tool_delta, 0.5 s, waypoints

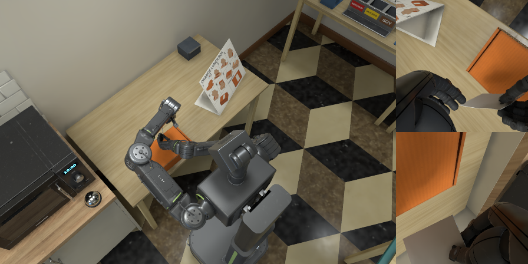R -209 1444 777, -30 23 92, -84 40 -37, 0, tips 15 39 104, 16 48 105, 4 43 106, -11 41 102, -23 42 92. L -202 1353 802, -65 74 -15, -49 -57 -66, 55, tips 12 -5 104, 18 -73 105, 3 -74 105, -10 -73 102, -23 -71 93. Base. Camera 2437, -2 87 48, 100 2 0

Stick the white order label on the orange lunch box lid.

R505495498497511533500t497515493i500489496m500492495r500500500l500500500 L512574581535533489487t500493500i500505500m500505500r500507500l500502499 B500500500
